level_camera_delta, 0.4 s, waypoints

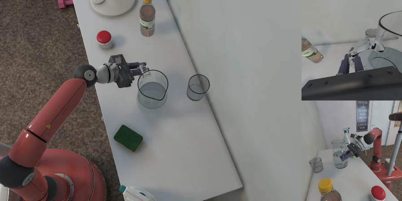R -17 868 452, 83 43 36, 42 -7 -90, 15. Camera 996, 1 94 35, 100 -1 0

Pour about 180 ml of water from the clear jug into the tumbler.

R500482500498500499485
